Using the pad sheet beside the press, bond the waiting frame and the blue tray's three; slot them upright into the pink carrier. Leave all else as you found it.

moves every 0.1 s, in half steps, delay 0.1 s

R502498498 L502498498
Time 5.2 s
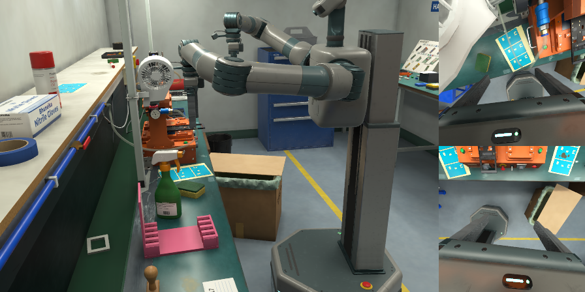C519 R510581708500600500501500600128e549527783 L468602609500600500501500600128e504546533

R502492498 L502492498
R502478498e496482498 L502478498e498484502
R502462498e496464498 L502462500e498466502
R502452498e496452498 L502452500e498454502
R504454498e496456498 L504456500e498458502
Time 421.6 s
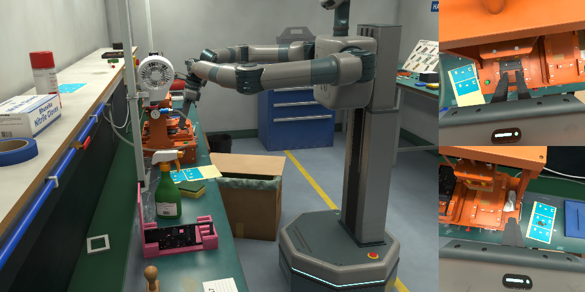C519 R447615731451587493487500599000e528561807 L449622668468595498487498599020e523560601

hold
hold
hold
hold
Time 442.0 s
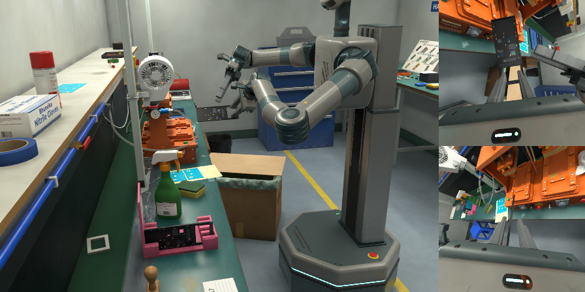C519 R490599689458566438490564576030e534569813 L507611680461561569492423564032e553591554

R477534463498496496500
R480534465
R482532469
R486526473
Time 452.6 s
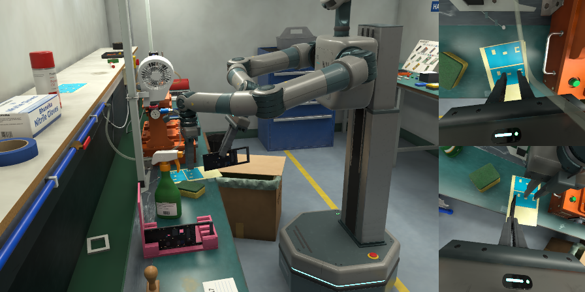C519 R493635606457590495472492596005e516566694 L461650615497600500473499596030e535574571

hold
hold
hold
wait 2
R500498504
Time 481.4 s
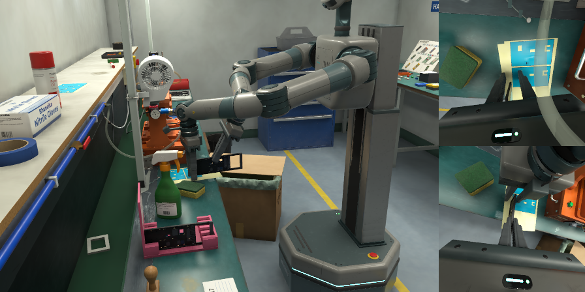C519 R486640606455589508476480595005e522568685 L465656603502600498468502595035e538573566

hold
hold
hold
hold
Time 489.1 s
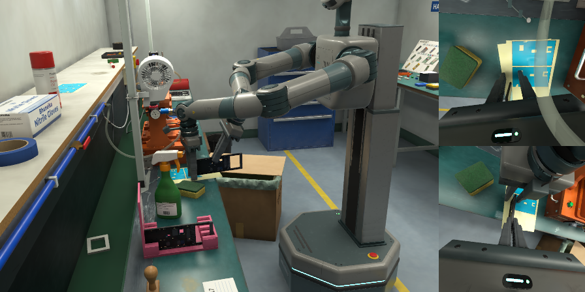C519 R486640606455589508476480595005e522568685 L465656603502600499468502595035e538573566

hold
hold
hold
hold
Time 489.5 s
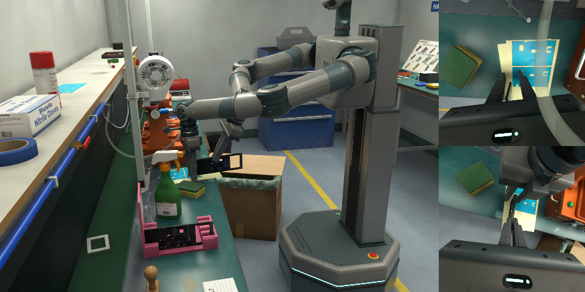C519 R486640606455589508476480595005e522568685 L465656603502600499468502595035e538573566

hold
hold
hold
hold
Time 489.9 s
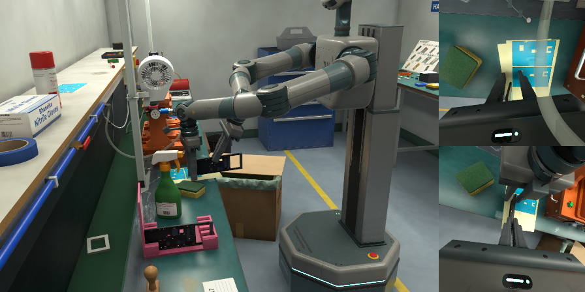C519 R486640606455589508476480595005e522568685 L465656603502600499468502595035e538573566

hold
hold
hold
hold
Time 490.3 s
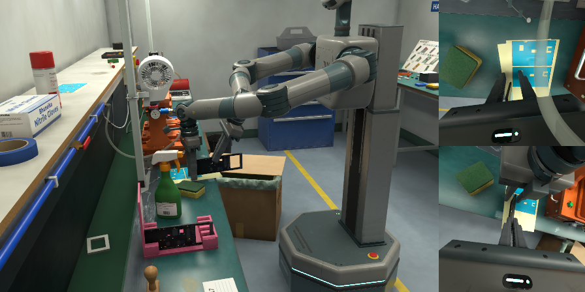C519 R486640606455589508476480595005e522568685 L465656603502600499468502595035e538573566

hold
hold
hold
hold
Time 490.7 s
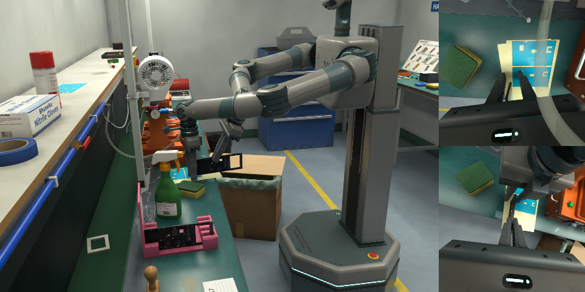C519 R486640606455589508476480595005e522568685 L465656603502600499468502595035e538573566

hold
hold
hold
hold
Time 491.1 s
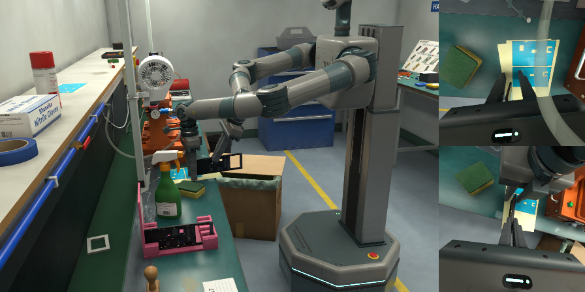C519 R486640606455589508476480595005e522568685 L465656603502600499468502595035e538573566

hold
R500500500492506499500 L502514500498506496500
R500498498486510497500 L502508500498510496500
R500500496486510497500 L502502500500510496500
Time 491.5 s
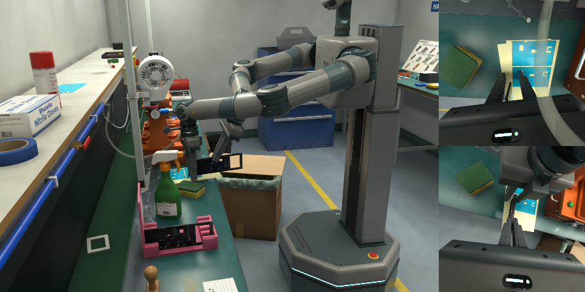C519 R486640606455589508477480595005e522568685 L465656603502600499469502595035e538573566

R500502494 L502498502
R502506494498504498500 L500498506502502496500
R504508494502502500500 L501498508502500498500
R504508498 L501504508
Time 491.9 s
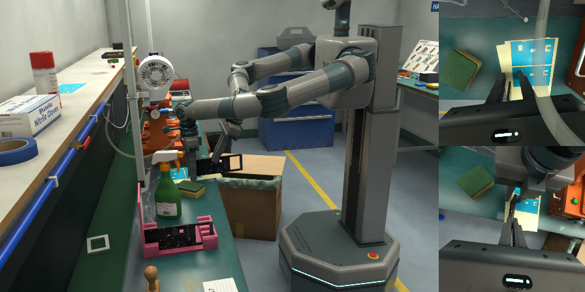C519 R486641605457590504481486597005e521570686 L464656602502600499473502596035e538573566

R502508500 L503510508
R500508502 L502518506
R500508502 L502522506
R500508502 L502524506
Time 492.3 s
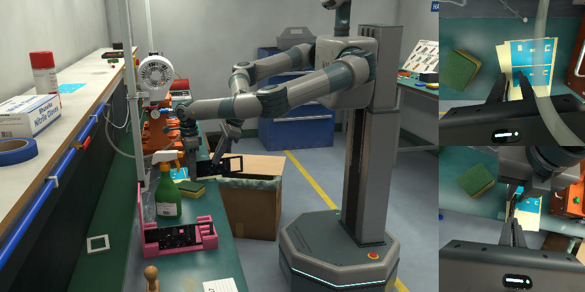C519 R486642604457590506481485597005e522570685 L464656603502600499473501596034e538573566

R500504502e502498496
hold
hold
hold
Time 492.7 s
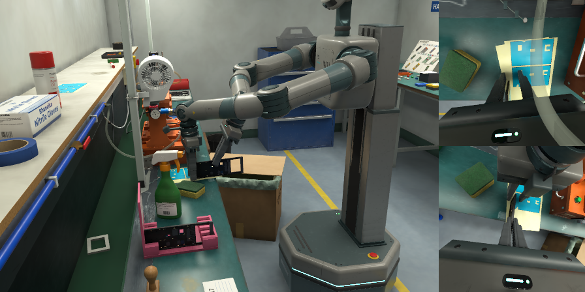C519 R487643604457590506481485597005e522570685 L464657603501600500473500596034e538574566

hold
hold
hold
R498500502
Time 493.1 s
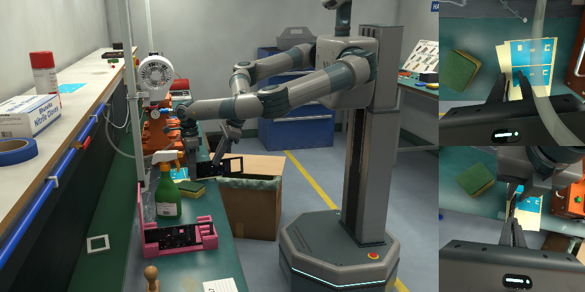C519 R487643604457590506481485597005e522570685 L464657603501600500473500596034e538574566

hold
hold
hold
hold
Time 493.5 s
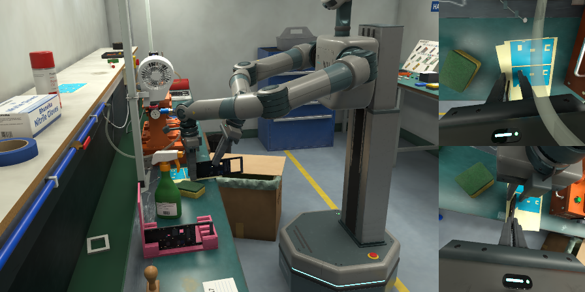C519 R486643604457590506481485597005e522570685 L464657603501600500473500596034e538574566

hold
hold
hold
hold
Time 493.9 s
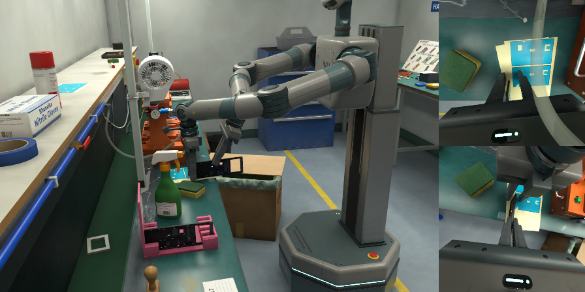C519 R486643604457590506481485597005e522570685 L464657603501600500473500596034e538574566

hold
hold
hold
hold
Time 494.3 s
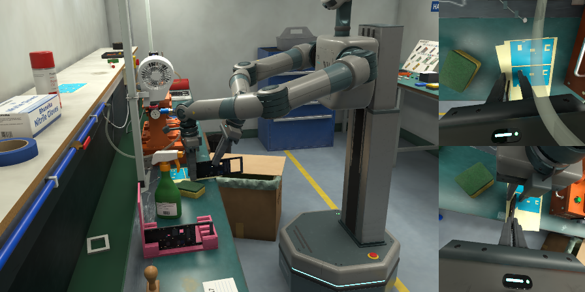C519 R486643604457590506481485597005e522570685 L464657603501600500473500596034e538574566

hold
hold
hold
hold
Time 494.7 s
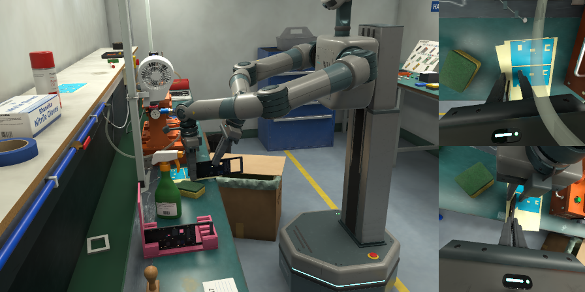C519 R486643604457590506481485597005e522570685 L464657603501600500473500596034e538574566

hold
hold
L504514502
L504506502
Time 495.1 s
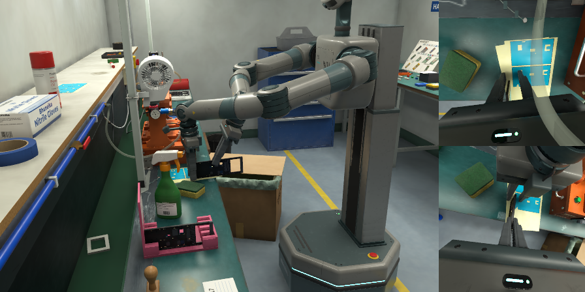C519 R486643604457590506481485597005e522570685 L464657603501600500473500596034e538574566

L504496500e494490506
L504488502500500496497e491488509
L502486502
hold
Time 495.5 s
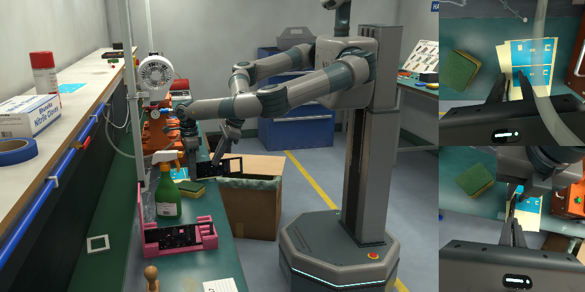C519 R486643604457590506481485597005e522570685 L464656603502600500473501596032e538573566

L498490506500506498500
R502500504 L497494510502512498500
L495496512504512500500
L497496514504508500503
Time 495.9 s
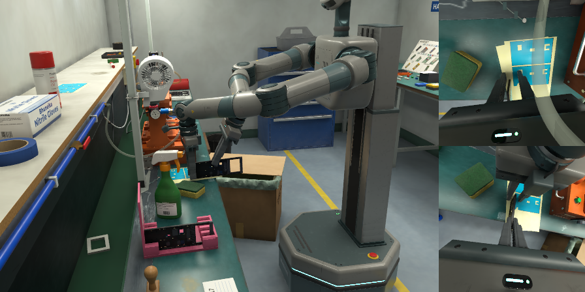C519 R486643604457590506481485597005e522570685 L464655602502600500476501597032e538572566

L499498512
L499500510
L500504506
L500506506
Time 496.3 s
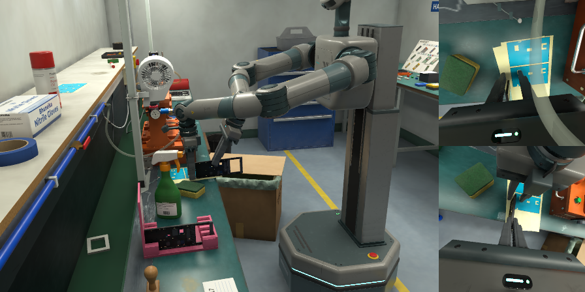C519 R486643604457590506481485597005e522570685 L464656603502600502479499598035e538573566

L502508504500500498500
L502514504
L502518504500500498497
L502522504500500498509
